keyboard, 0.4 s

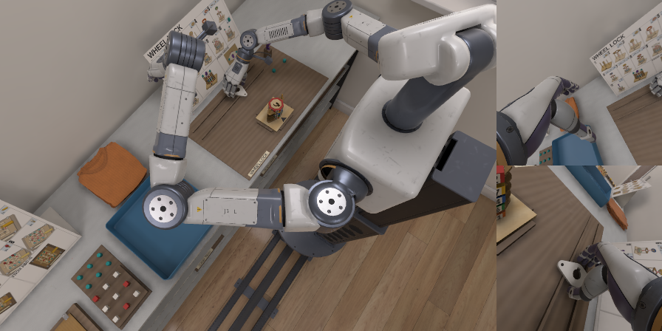R -80 1013 719, -7 100 3, -59 -1 -81, 60, tips 15 10 124, 21 85 125, 4 84 125, -12 85 122, -27 87 109. L -222 638 478, 0 100 0, 81 0 -59, 96, tips 15 12 123, 21 -106 124, 4 -106 125, -13 -107 122, -28 -104 102. Base. Camera 1880, -3 94 33, 100 3 0

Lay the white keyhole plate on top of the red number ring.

R> f4 x2 thumb 0 3 0 index 0 -2 0 middle 0 -2 0 ring 0 -3 0 little 0 -2 0
